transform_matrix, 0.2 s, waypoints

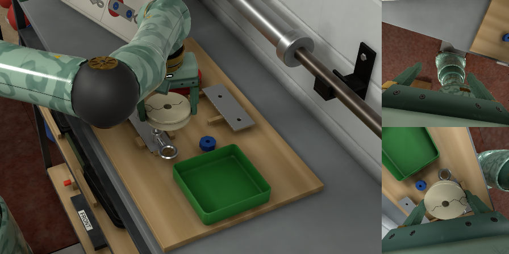R 458 -297 104, 3 2 -100, -94 34 -3, 90. L 316 146 201, 0 0 -100, 0 -100 0, 110. Camera 14 -1127 909, 38 64 -67, 86 -50 2
right matrix: -0.335 -0.942 0.034 0.458 -0.942 0.335 0.018 -0.297 -0.029 -0.026 -0.999 0.104; gripper: 0.090
left matrix: 1.000 0.000 -0.002 0.316 0.000 -1.000 0.000 0.146 -0.002 0.000 -1.000 0.201; gripper: 0.110

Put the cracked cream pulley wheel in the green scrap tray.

right matrix: -0.478 -0.878 0.036 0.466 -0.878 0.478 0.000 -0.352 -0.018 -0.032 -0.999 0.104; gripper: 0.080
left matrix: 1.000 0.000 -0.001 0.316 0.000 -1.000 0.000 0.146 -0.001 0.000 -1.000 0.201
